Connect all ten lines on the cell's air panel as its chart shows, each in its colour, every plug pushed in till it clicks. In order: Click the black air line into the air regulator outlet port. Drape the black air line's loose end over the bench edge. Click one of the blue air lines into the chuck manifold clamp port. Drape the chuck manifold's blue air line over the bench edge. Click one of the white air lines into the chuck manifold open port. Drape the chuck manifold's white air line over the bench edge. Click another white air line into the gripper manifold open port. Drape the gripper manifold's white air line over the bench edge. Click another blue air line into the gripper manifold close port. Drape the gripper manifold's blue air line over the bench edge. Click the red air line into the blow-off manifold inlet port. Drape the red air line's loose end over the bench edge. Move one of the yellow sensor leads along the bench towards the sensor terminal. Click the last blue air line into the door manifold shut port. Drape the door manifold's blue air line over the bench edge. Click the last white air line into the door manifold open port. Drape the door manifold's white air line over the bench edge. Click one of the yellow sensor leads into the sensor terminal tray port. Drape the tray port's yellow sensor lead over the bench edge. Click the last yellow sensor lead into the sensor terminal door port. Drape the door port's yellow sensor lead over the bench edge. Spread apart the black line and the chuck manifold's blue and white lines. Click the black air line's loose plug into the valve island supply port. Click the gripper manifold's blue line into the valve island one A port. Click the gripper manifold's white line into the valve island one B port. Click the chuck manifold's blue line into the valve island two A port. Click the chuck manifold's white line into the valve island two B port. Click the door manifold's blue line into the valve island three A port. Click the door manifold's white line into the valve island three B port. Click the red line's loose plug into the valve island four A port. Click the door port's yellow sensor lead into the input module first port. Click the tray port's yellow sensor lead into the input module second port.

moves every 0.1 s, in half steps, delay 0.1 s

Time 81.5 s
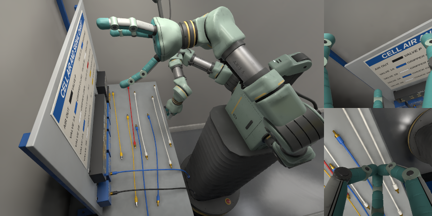C548 R527692416484597518567524430004t500489645i509504644m492504644e538621476 L479550339404517480480500598142t500582647i571459647m429459647e582570305

R470500623526518509500m497502502
R470500623526520511500m499501501
R470502623526520511500e536514555
R470508621526522511500
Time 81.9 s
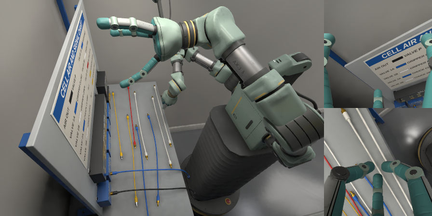C548 R521693438482592534558538427015t500485647i513508646m486508647e545621486 L479550339404517480480500598142t500582647i571459647m429459647e582570305

R470514621524524513500
R470520621523526515500
R470524621521528517500
R470526621521528517500
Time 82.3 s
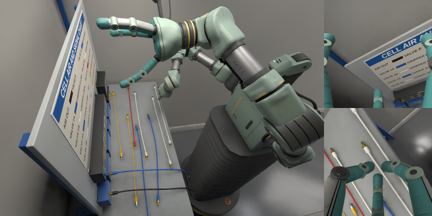C548 R515696460482585549544552426015t500485647i514508647m486508647e551626495 L479550339404517480480500598142t500582647i571459647m429459647e582570305

R470528617521530519500
R472532609521528517500
R475536597517524515500
R481536577514520510500
